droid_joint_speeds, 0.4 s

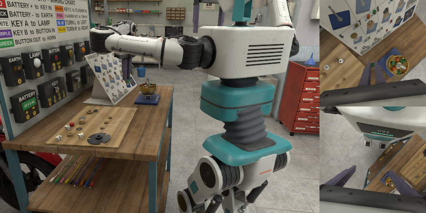R joints 150 15 -100 88 -33 99 -107, 305 -21 1222, 0 0 -100, 0 100 0, 128. L joints 102 59 -93 98 91 -89 63, 511 328 974, 17 1 -99, 41 -91 6, 13. Torso joints 333. Base. Camera -633 664 1264, 85 -40 -36, -42 -91 1

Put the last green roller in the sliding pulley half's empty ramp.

[0.00, 0.00, 0.00, 0.00, 0.00, 0.00, 0.00, 0.00, 0.04, -0.38, 0.16, 0.04, 0.15, -0.12, 0.41, 0.94, 0.001, 0.000, 0.000, 0.000]
